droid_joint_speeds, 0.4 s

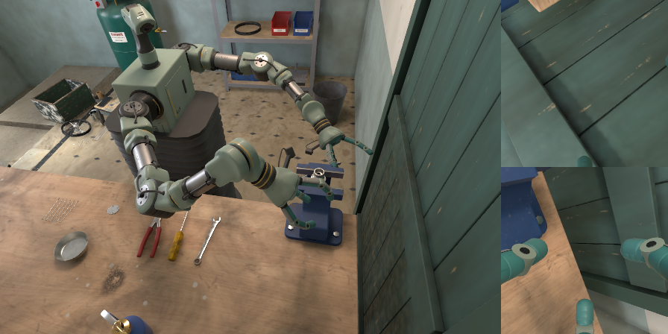R joints 80 57 -42 77 -139 95 -151, 665 -466 1085, 73 11 -68, 51 -74 44, 72, tips 0 -44 146, 38 22 147, -38 22 147. L joints 92 -3 -122 45 -6 7 116, 766 -147 918, 61 -68 -41, -27 30 -91, 142, tips 0 82 147, 83 -54 137, -71 -41 147. Torso joints 280. Camera 657 -907 1688, -21 66 -72, 97 23 -8

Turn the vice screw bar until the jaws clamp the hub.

[0.00, 0.00, 0.00, 0.01, 0.00, 0.00, 0.01, 0.49, 0.000, 0.000, 0.000, 0.000, 0.000, 0.000, 0.000, 0.000, 0.000, -0.26, 0.16, 0.22, 0.39, 0.00, -0.43, -0.16, 0.01, 0.000, 0.000, 0.000, -0.027, 0.021, 0.012, 0.000, 0.000, 0.000, 0.000]
